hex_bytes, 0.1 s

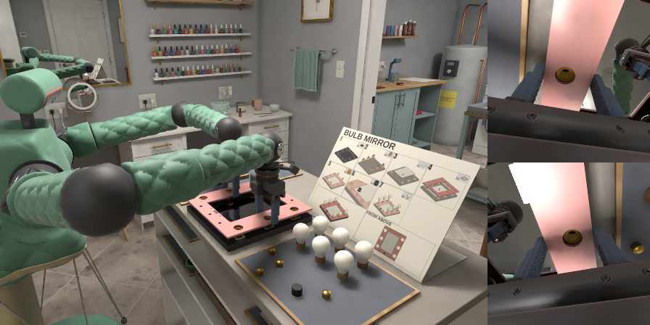R 60 498 901, 0 100 0, 53 0 -85, 65. L -54 499 1083, 0 100 0, 53 0 -85, 65. Base. Camera 552, -1 35 94, 100 2 0

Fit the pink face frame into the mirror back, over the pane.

7FB80380A8008008008057FA80380D8008008007FE800800800
